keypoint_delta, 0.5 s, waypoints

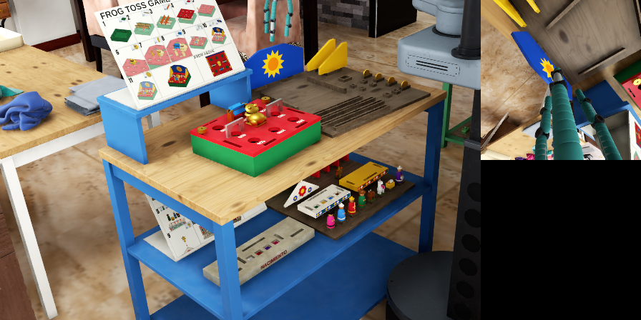R 77 593 2087, -11 99 13, 67 17 -73, 68. Base. Camera 816, -4 46 89, 100 8 0

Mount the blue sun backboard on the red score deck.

R504537525502497511488502501 B500500500
